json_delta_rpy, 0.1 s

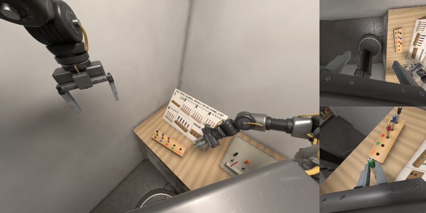R 357 -316 151, 8 65 -75, 99 -13 0, 15. L 430 119 543, -8 -2 -100, 25 -97 0, 110. Base. Camera 128 -20 792, 67 -17 -72, -24 -97 0

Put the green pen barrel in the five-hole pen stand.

{"right": {"position": {"x": 8.3, "y": 18.2, "z": 0.7}, "rotation": {"roll": 2.7, "pitch": -1.0, "yaw": -5.1}, "grip": 0.08}}
